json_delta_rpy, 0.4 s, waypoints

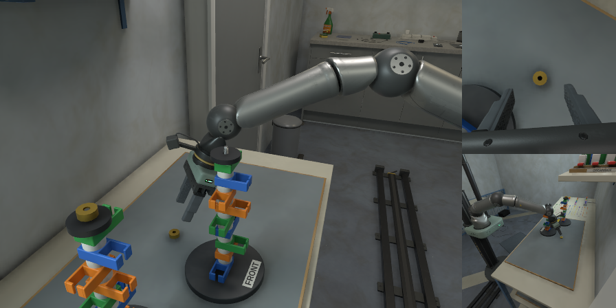R 791 168 96, 34 25 -90, 60 -80 0, 64. Base. Camera 496 734 566, 27 -84 -46, -95 -32 2

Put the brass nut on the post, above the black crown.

{"arm": {"position": {"x": 25.6, "y": 18.4, "z": -64.6}, "rotation": {"roll": -0.2, "pitch": 0.2, "yaw": 1.0}}, "base": {"forward": 0.1, "left": 0.1, "turn_left": 0.0}}
